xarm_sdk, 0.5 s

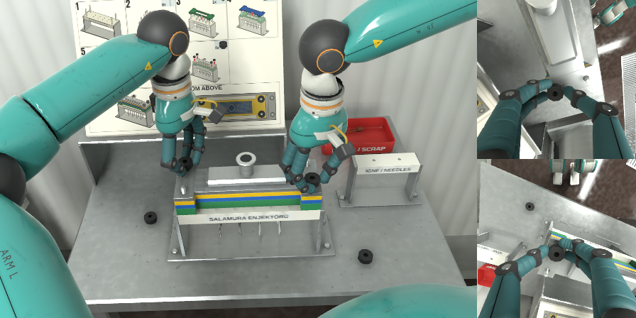R 414 -108 189, 0 1 -100, -6 100 1, 18, tips 0 -20 145, 12 12 145, -12 19 146. L 542 75 190, 0 0 -100, -73 68 0, 19, tips 0 19 145, 12 -15 146, -12 -20 146. Base. Camera -24 165 692, 71 -24 -66, -36 -93 -5
right.set_servo_cartesian([414.0, -107.8, 189.1, 179.7, 0.0, -176.8])
right.set_gripper_position(123)
right.move_thumb(0.0, -20.1, 145.5)
right.move_index(11.5, 11.9, 145.1)
right.move_middle(-11.5, 18.8, 146.2)
left.set_servo_cartesian([542.1, 74.6, 189.9, -179.9, 0.0, -132.9])
left.set_gripper_position(130)
left.move_thumb(0.0, 19.2, 144.9)
left.move_index(11.5, -14.8, 145.7)
left.move_middle(-11.5, -19.6, 146.4)
base.move(0.0, 0.0, 0.0)

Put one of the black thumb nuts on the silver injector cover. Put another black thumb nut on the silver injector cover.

right.set_servo_cartesian([415.1, -106.8, 189.3, 179.3, 0.0, -174.5])
right.set_gripper_position(216)
right.move_thumb(0.0, -25.5, 145.5)
right.move_index(11.5, 22.8, 146.2)
right.move_middle(-11.5, 23.2, 146.1)
left.set_servo_cartesian([542.1, 75.3, 188.4, -180.1, -0.2, -130.6])
left.set_gripper_position(212)
left.move_thumb(0.0, 24.5, 144.9)
left.move_index(11.5, -24.3, 145.7)
left.move_middle(-11.5, -23.6, 146.4)
base.move(0.0, -0.2, 0.0)
